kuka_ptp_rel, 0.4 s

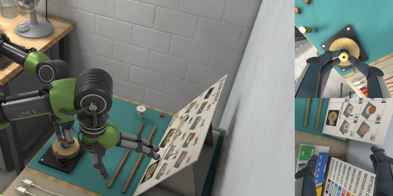R joints -17 20 88 0 -109 0, 639 -48 234, 59 19 -78, 75 23 62, 126, tips 0 -75 146, 12 74 147, -12 74 147. L joints -12 -17 101 26 -53 137, 387 120 62, -2 1 -100, 71 -70 -2, 17, tips 0 19 144, 12 -16 146, -12 -15 146. Torso joints 839. Camera 736 -550 854, -11 77 -62, 97 23 11

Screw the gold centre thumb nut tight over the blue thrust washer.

R: PTP_REL {A1 0.05, A2 0.02, A3 -0.05, A4 0.02, A5 0.03, A6 -0.04}
L: PTP_REL {A1 1.11, A2 0.30, A3 -0.33, A4 3.94, A5 -1.56, A6 -6.27}
L: GRIP(14.7)
L: SET_thumb({thumb_x 0.0, thumb_y -2.2, thumb_z -0.5})
L: SET_index({index_x 0.0, index_y 1.5, index_z -0.4})
L: SET_middle({middle_x 0.0, middle_y 1.7, middle_z 0.1})
